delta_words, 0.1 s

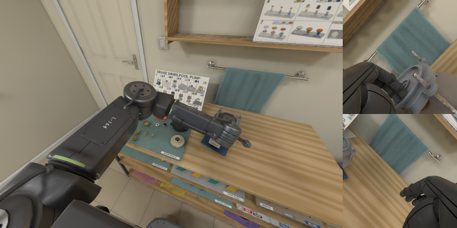R 477 228 146, 0 100 0, 31 0 95, 81, tips 13 -10 103, 18 89 104, 3 90 105, -11 90 102, -24 88 86. L 256 409 371, 16 90 40, -44 43 -79, 12, tips 13 -27 104, 20 -52 105, 6 -53 105, -9 -36 47, -18 -35 42. Base. Head 18 42. Camera 610, 0 67 74, 100 0 0

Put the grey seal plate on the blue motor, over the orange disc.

R right 0 tipaway 0 L left 1 down 7 away 1 tipaway 0 close 12t502483494i499509497m499509496r500501500l500500500 B500500500
